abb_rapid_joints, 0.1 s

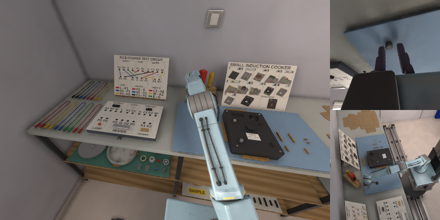R joints -21 60 -26 50 -3 88 -24, 731 142 39, 0 0 -100, 0 -100 0, 25. Torso joints 404. Base. Camera 23 198 598, 74 12 -67, 16 -99 0
MoveAbsJ [-21.5,60.1,-25.6,50.0,-2.6,87.7,-24.4], vmax, fine, tool0;
g_MoveTo 24.6;
Set_torso [403.7];
Set_base [0.0,0.0,0.0];

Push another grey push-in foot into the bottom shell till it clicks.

MoveAbsJ [-21.5,60.5,-25.4,50.7,-2.1,86.2,-24.0], vmax, fine, tool0;
g_MoveTo 0.0;
Set_base [0.0,-0.2,0.0];
